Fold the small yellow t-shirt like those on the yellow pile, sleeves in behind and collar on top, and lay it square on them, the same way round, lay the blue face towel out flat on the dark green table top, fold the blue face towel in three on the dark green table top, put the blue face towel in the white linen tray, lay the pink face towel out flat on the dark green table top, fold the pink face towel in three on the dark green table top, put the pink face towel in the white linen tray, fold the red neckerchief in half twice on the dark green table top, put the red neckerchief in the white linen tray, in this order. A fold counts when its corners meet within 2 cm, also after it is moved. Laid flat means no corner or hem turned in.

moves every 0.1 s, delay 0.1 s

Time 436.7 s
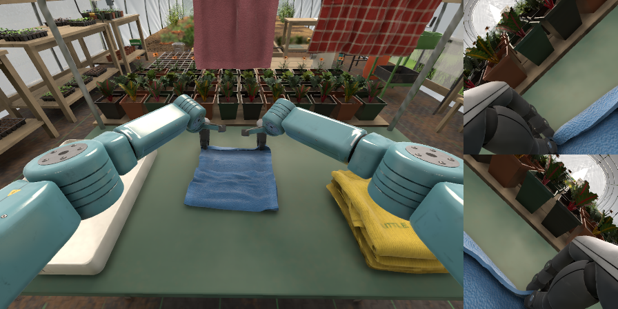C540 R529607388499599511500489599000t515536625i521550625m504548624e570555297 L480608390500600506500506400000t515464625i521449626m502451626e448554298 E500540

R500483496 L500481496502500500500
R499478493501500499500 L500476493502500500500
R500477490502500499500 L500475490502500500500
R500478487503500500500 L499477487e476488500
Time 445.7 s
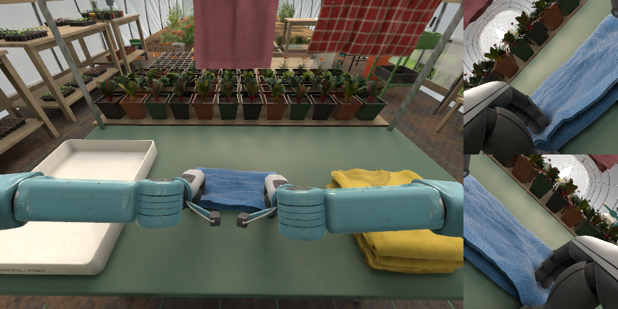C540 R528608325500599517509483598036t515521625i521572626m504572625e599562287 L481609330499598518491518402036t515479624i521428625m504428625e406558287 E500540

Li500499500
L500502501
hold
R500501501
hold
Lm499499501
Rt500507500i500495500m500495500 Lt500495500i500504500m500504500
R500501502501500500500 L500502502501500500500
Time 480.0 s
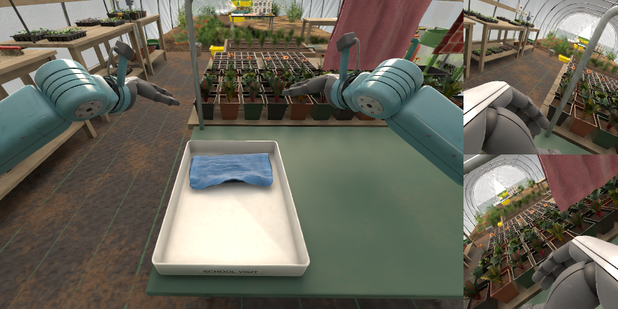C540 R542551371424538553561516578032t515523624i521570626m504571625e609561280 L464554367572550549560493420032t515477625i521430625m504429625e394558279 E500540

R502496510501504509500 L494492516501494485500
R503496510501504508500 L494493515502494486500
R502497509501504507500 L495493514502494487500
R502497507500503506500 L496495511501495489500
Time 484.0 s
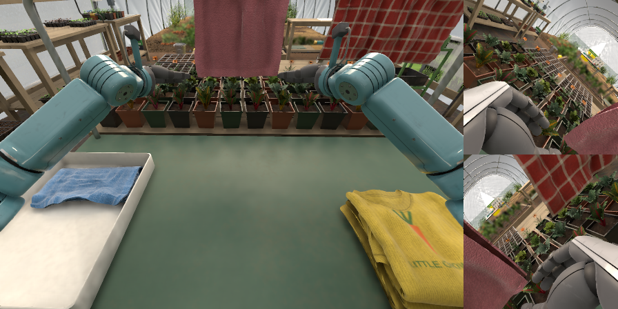C540 R541546387423522560564527572030t515524624i521569626m504570625e600563286 L469548389576522560564474428030t515476625i521431625m504430625e409562288 E500540

R497499509 L508500512500500500500
R498499505 L504500506
hold
L500500500
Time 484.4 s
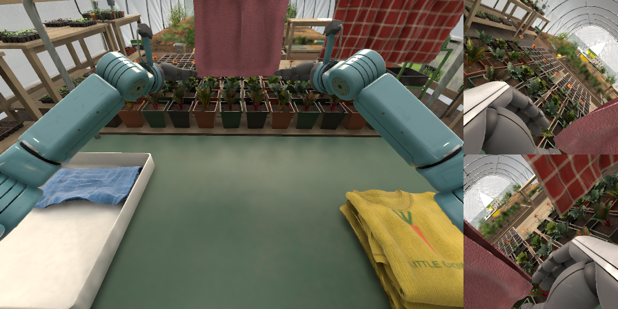C540 R540546390423522560564527572030t515524624i521569626m504570625e596562289 L472548394577522560564474428030t515476625i521431625m504430625e415561291 E500540

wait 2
R500501504 L501500503
R500501508 L502500507
R500500512501500500500 L504500512
R499500514 L506500514e511492506
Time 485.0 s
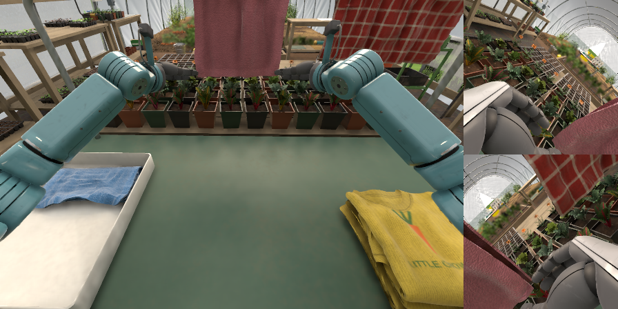C540 R540546392423522560564527572030t515524624i521569626m504570625e595561289 L473548395576522560564474428030t515476625i521431625m504430625e416560292 E500540

R497500514 L507500514e513491506
R495500513 L508500513500500499500e515493506
R493499510 L510499510e514495505
R491500506 L512500507
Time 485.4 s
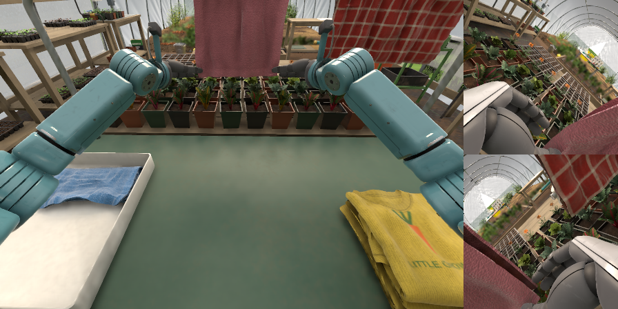C540 R538546398423522560564526572030t515524624i521569626m504570625e590559292 L476548401577522560564473428030t515476625i521431625m504430625e422557294 E500540

R491501503 L510500504
R493500502 L507499501
L503500500
R499500500
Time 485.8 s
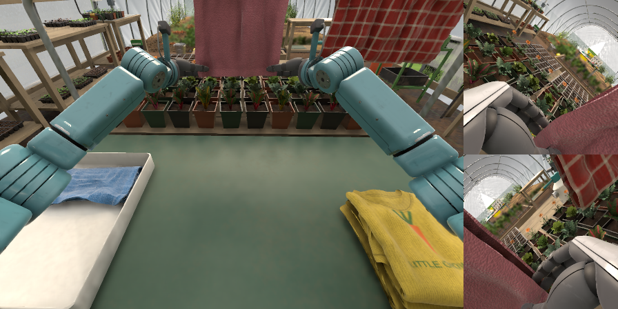C540 R535546400423522560564526572030t515524624i521569626m504570625e587558293 L480547403577522560564473428030t515476625i521431625m504430625e426556296 E500540

hold
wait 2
Rt500502500i500496500m500497500 Lt500496500i500503500m500503500
Rt500504500i500494500m500495500 Lt500494500i500505500m500505500
Rt500504500i500494500m500495500 Lt500494500i500505500m500505500
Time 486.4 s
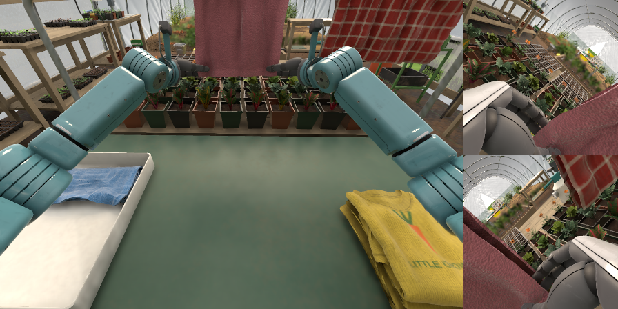C540 R535546400423522560564526572027t515525624i521567626m504568625e587558293 L480548403577522560564473428027t515474625i521432625m504432625e427556296 E500540

Rt500504500i500494500m500495500 Lt500494500i500505500m500505500
Rt500504500i500494500m500495500 Lt500494500i500505500m500505500
Rt500504500i500494500m500495500 Lt500494500i500505500m500505500
Rt500504500i500493500m500495500 Lt500494500i500505500m500505500
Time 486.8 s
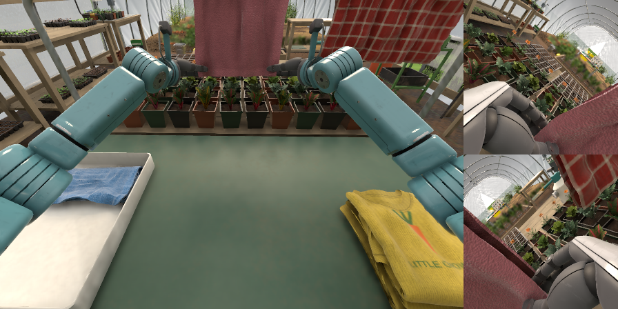C540 R535546400423522560564526572015t515530624i521560626m504562625e587558293 L480548403577522560564473428013t516467625i521439625m504438626e427556296 E500540

Rt500504500i500493499m500495500 Lt500494500i500505500m500505500
Rt500504500i500493499m500495500 Lt499494500i500506500m500505500
Rt500504500i500494499m500495500 Lt499494500i500506500m500506500
Rt500504500i500495500m500495500 Lt500493499i500506499m500506499
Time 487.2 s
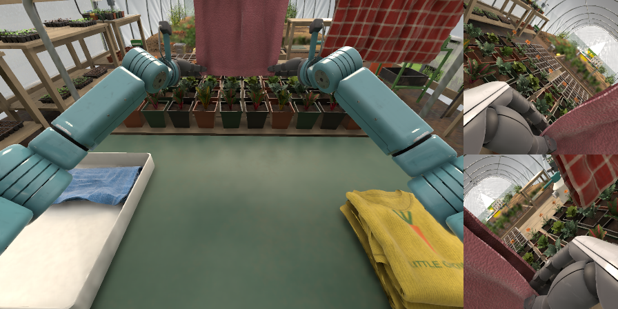C540 R535546400423522560564526572004t515535624i521552625m504556625e587558293 L480548403577522560564473428002t515461625i521444626m504444626e427556296 E500540

Rt500505500i500495499m500495500 Lt500492499i500508499m500506500
Rt500506500m500494500 Lt500496498m500507499
Rt500504499i500497499m500496499 Li500504499m500507499
Rt501516495i499489496m501496498 Lt500481494i499513495m500507496
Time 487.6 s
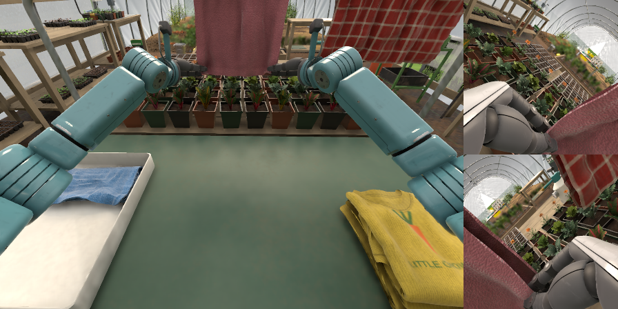C540 R535546400423522560564526572000t515535626i521551626m504550626e587558293 L480548403577522560564473428000t516462626i521446627m504449627e427556296 E500540

Rt503528488i497481491m501492495 Lt502467488i498519492m501509494
Rt504536483i496476488m501489494 Lt503458482i497525488m501512493
Lm501512493
Lt503461481i497527487
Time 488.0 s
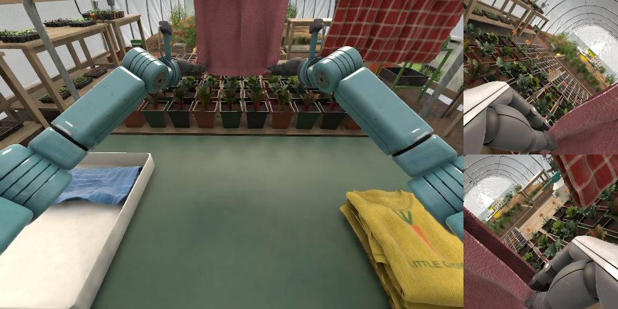C540 R535546400423522560564526572000t515537625i522549625m505548625e587558293 L480548403577522560564473428000t517459626i522446627m504450626e427556296 E500540

Lt503461481
Lt503461481m502509495
Li497528486
hold
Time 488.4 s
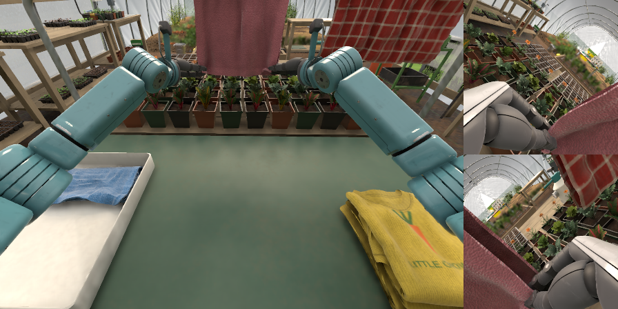C540 R535546400423522560564526572000t515537625i522549625m507548625e587558293 L480548403577522560564473428000t517459626i522445627m505453625e427556296 E500540

hold
hold
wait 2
R500498492e507500497 L500498490
R499495482e513502495 L499495480
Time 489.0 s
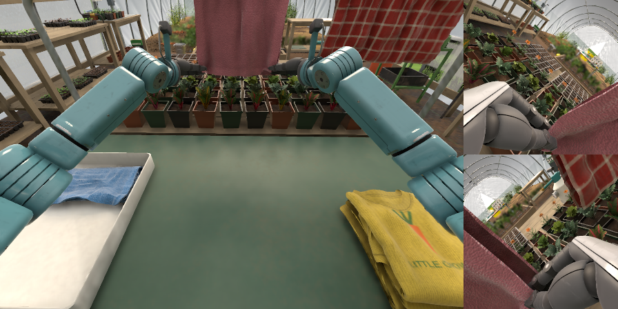C540 R535546399423522560564526572000t515537625i522549625m507548625e587558293 L480548403577522560564473428000t517459626i522445627m506453625e427556296 E500540

R499490473e517503493 L499489470
R499486468 L499485464500500501500
R499481466 L499480462
R499477467499500500500 L499477464
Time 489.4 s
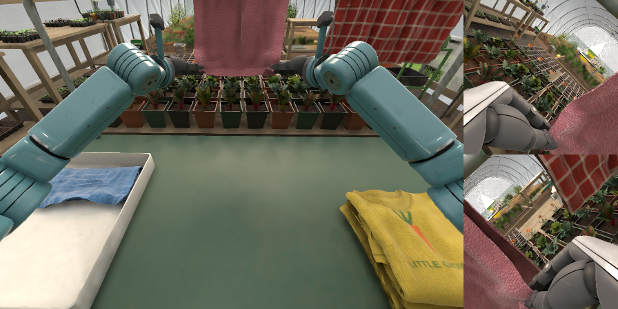C540 R534541388424522561564526572000t515537625i522549625m507548625e593560290 L479543389576522561565474428000t517459626i522445627m506453625e418559293 E500540

R499473469 L499473467e485491496
R498471470 L499470469e486486497
R498469471 L499469469
R499468472e507483499 L499468470
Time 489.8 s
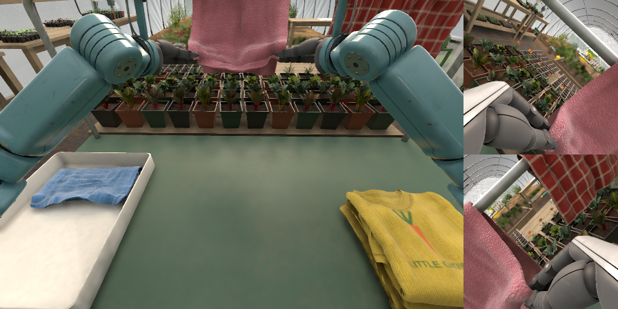C540 R534530374424522561565526572000t515537625i522549625m507548625e598557289 L479531375576522561565474428000t517459626i522445627m506453625e412556291 E500540

R499468473e506481500 L499468471
R499468473e503481501 L499467472
R499467473e501481501 L499467473
R499465474e500478501 L500466474
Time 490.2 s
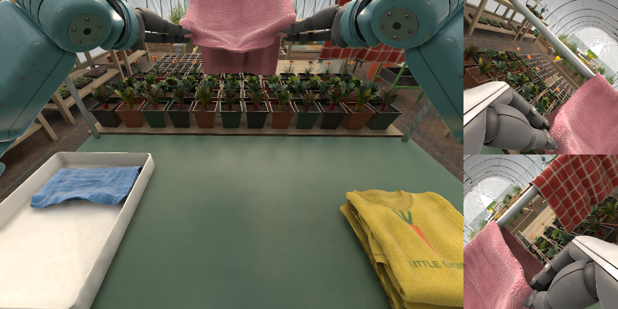C540 R533516362424522561565526572000t515537625i522549625m507548625e600550289 L478517362576522561565474428000t517459626i522445627m506453625e409549291 E500540

R499465474 L499465474
R499466475 L500465474
R499465475 L500465475
R499465475 L499465475
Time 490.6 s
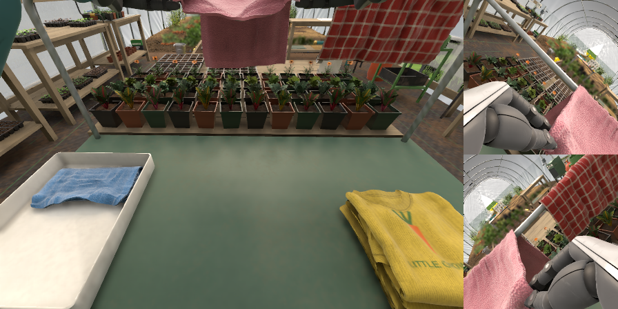C540 R533501351424522561565526572000t515537625i522549625m507548625e599540290 L478502351576522560564474428000t517459626i522445627m506453625e410540291 E500540

R499465475 L499465474
R499465475 L499466474e503473497
R499465475501500500500 L499465475e503470495
R499465475 L499465475501500500500
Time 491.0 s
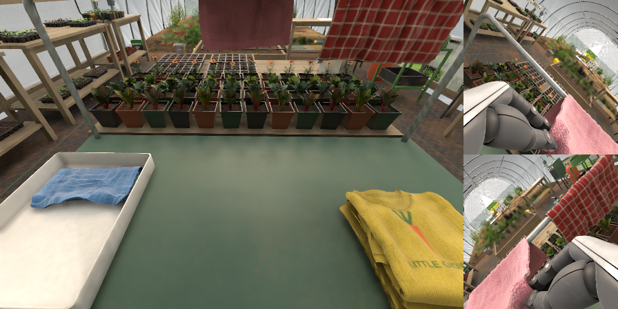C540 R533486340424522561565526572000t515537625i522549625m507548625e596529290 L478487340577522560564474428000t517459626i522445627m506453625e412528291 E500540

R499465474501500500500e498469492 L499465474e503471493
R499466474501500500500e503464485 L499466474502500500500e500469488
R500467475502500500500e506465481 L499467475e496469485
R500470478e504470483 L498471479501500500500e495472483
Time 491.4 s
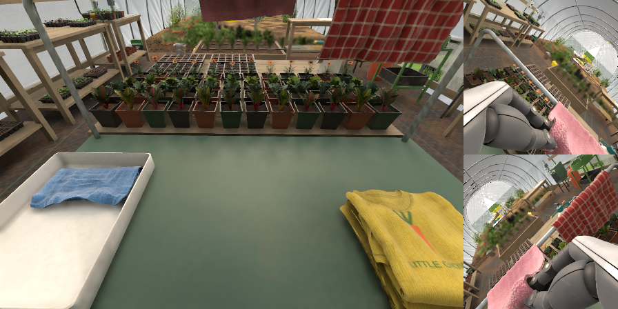C540 R532471329424521561565525572000t515537625i522549625m507548625e595515286 L477472329576521561564476428000t517459626i522445627m506453625e413515287 E500540

R500477484e503477485 L499477484501500500500e497478486
R499485489501500500500e503483487 L499484488e497484489
R500492495e503491492 L500492494501500499500e497491493
hold
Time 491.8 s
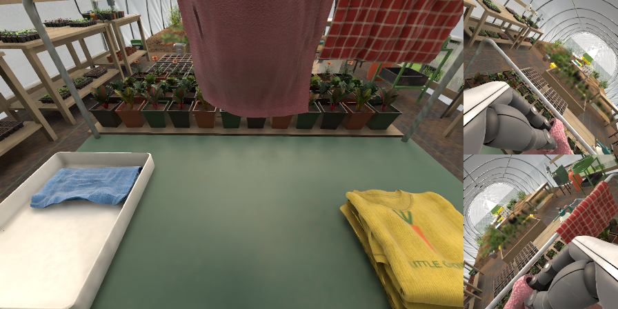C540 R532462323424520562565524572000t515537625i522549625m507548625e597504279 L477463323576520561565477427000t517459626i522445627m506453625e412505281 E500540

R500500500
hold
hold
hold
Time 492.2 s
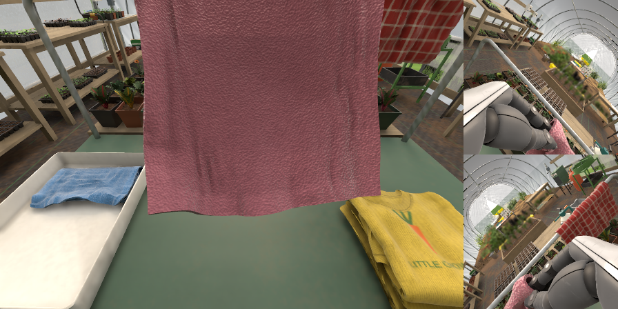C540 R532462323424520562565524572000t515537625i522549625m507548625e597504279 L477463323577519561564477427000t517459626i522445627m506453625e411504280 E500540

hold
hold
hold
hold
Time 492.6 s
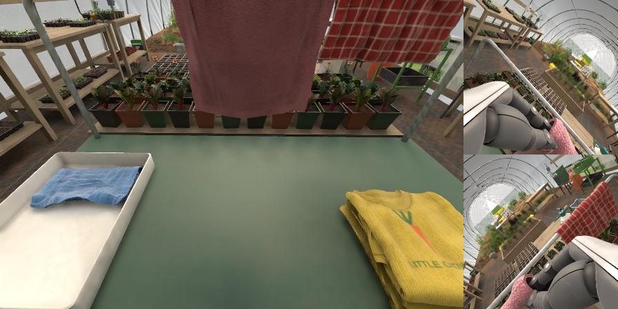C540 R532462323424520562565524572000t515537625i522549625m507548625e597504279 L477463323577519561564477427000t517459626i522445627m506453625e411504280 E500540

hold
hold
hold
hold
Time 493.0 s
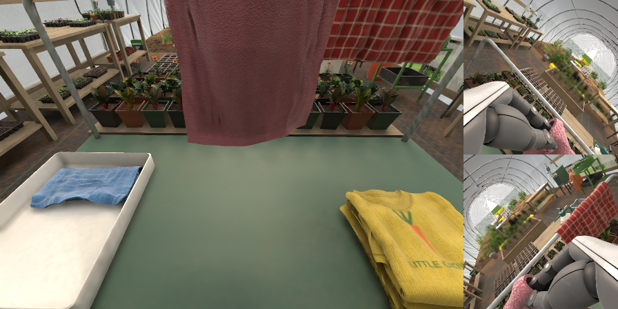C540 R532462323424520562565524573000t515537625i522549625m507548625e597504279 L477463323577519561564477427000t517459626i522445627m506453625e411504280 E500540

hold
hold
hold
hold
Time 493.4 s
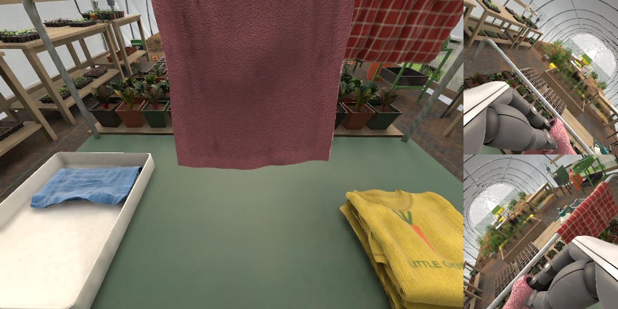C540 R532462323424520562565524573000t515537625i522549625m507548625e597504279 L477463323577519561564477427000t517459626i522445627m506453625e411504280 E500540

hold
hold
hold
hold
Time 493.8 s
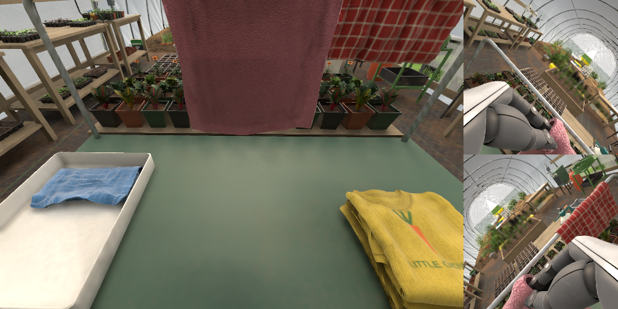C540 R532462323424520562565524573000t515537625i522549625m507548625e597504279 L477463323577519561564477427000t517459626i522445627m506453625e411504280 E500540

hold
hold
hold
hold
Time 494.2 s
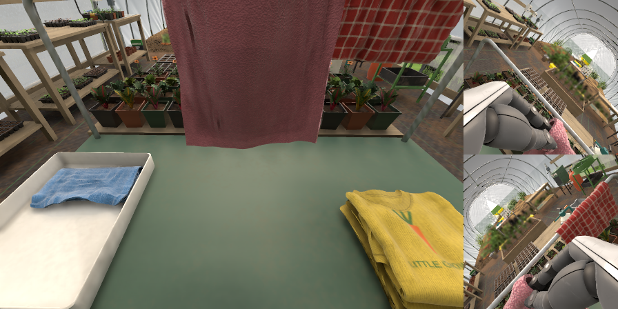C540 R532462323424520562565524573000t515537625i522549625m507548625e597504279 L477463323577519561564477427000t517459626i522445627m506453625e411504280 E500540

hold
hold
hold
hold
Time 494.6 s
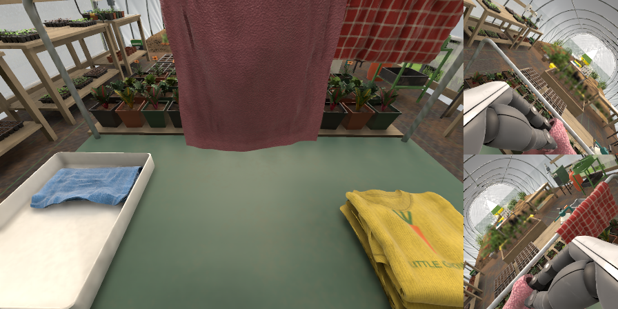C540 R532462323424520562565524573000t515537625i522549625m507548625e597504279 L477463323577519561564477427000t517459626i522445627m506453625e411504280 E500540

hold
hold
hold
hold
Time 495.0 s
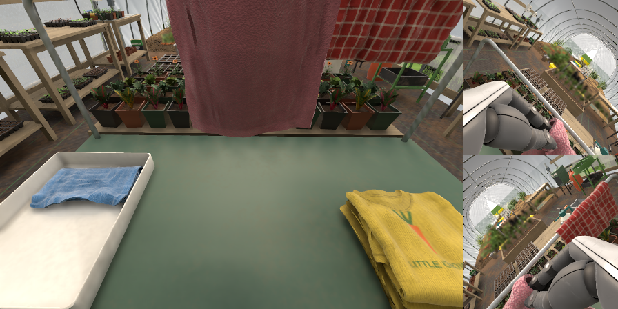C540 R532462323424520562565524573000t515537625i522549625m507548625e597504279 L477463323577519561564477427000t517459626i522445627m506453625e411504280 E500540

hold
hold
hold
hold
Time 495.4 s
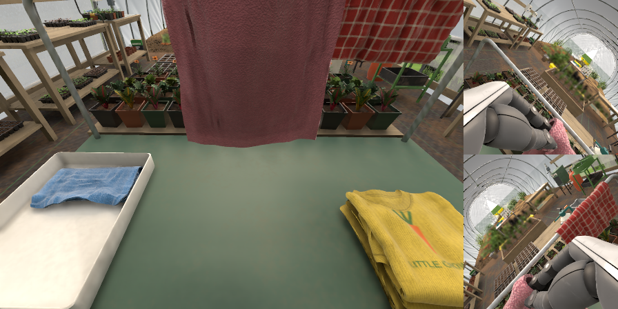C540 R532462323424520562565524573000t515537625i522549625m507548625e597504279 L477463323577519561564477427000t517459626i522445627m506453625e411504280 E500540

hold
hold
hold
hold
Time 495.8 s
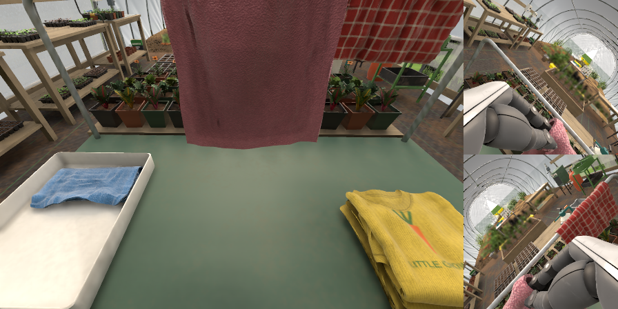C540 R532462323424520562565524573000t515537625i522549625m507548625e597504279 L477463323577519561564477427000t517459626i522445627m506453625e411504280 E500540

hold
hold
hold
hold
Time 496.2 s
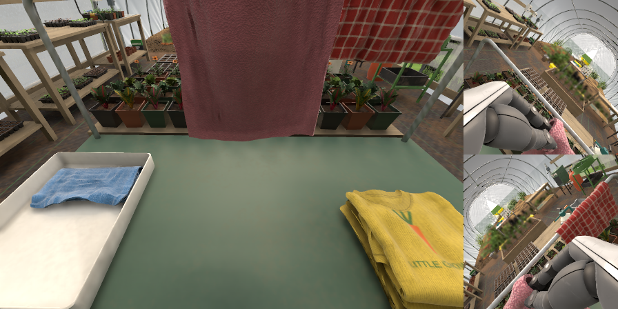C540 R532462323424520562565524573000t515537625i522549625m507548625e597504279 L477463323577519561564477427000t517459626i522445627m506453625e411504280 E500540

hold
hold
hold
hold
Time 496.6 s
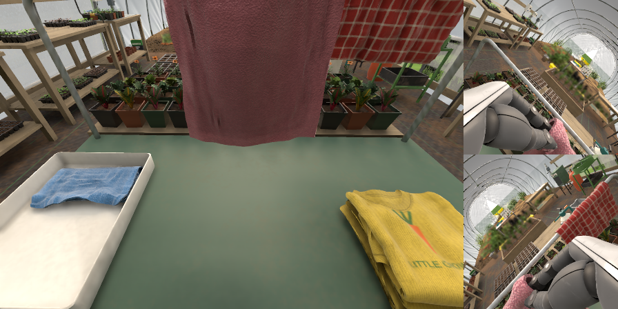C540 R532462323424520562565524573000t515537625i522549625m507548625e597504279 L477463323577519561564477427000t517459626i522445627m506453625e411504280 E500540

hold
hold
hold
hold
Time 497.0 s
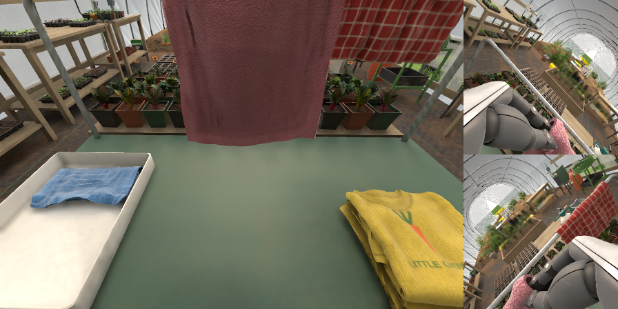C540 R532462323424520562565524573000t515537625i522549625m507548625e597504279 L477463323577519561564477427000t517459626i522445627m506453625e411504280 E500540

hold
R500502507 L499502507
R500505516 L499504516499500500500
R500509525499500500500 L499508525
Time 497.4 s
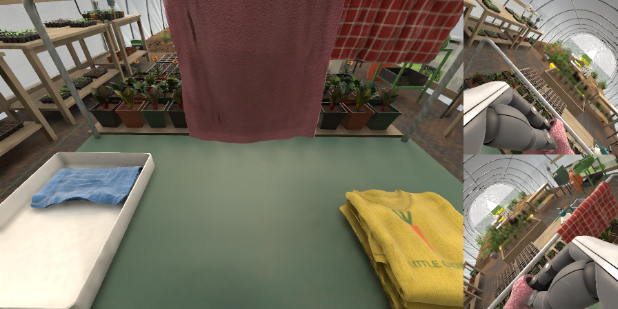C540 R532463325424520562565524573000t515537625i522549625m507548625e597504279 L477464325577520561564477427000t517459626i522445627m506453625e411505281 E500540

R500511529 L499510529499500500500
R500512530499500500500 L499512531
R500513530 L499512531499500500500
R500514530499500500500 L499513530
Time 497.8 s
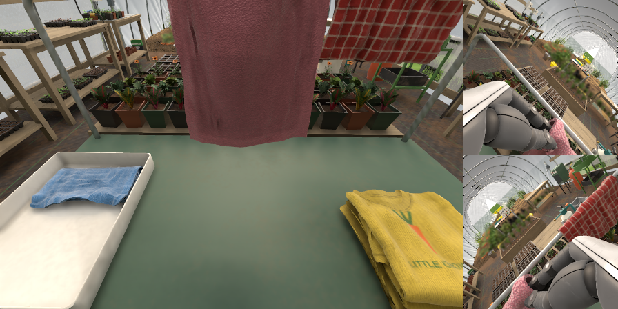C540 R532467337424521561565525572000t515537625i522549625m507548625e596508282 L476468337577521561564476427000t517459626i522445627m506453625e412509284 E500540

R500515530 L498514530499500500500
R500516529e500510505 L498516529
R500517528499500500500 L499516529499500500500e501510505
R500517527 L500517528e500509504
